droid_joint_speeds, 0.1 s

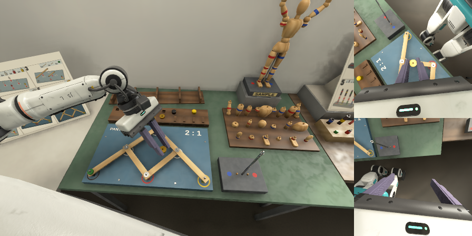R joints 101 85 -70 132 -67 112 -128, 280 -342 300, 0 0 -100, 0 -100 0, 128. L joints 52 55 -59 115 -86 80 -55, 364 134 121, -15 -47 -87, -95 31 -1, 23. Torso joints 339. Base. Head 16 50. Camera 144 21 564, 62 18 -76, 28 -96 0

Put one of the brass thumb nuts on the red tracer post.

[0.00, 0.00, 0.00, 0.00, 0.00, 0.00, 0.00, 0.00, -0.40, 0.65, 0.06, 0.61, 0.02, -0.34, -0.08, 1.00, 0.000, 0.000, 0.000, 0.00, 0.00, 0.00]
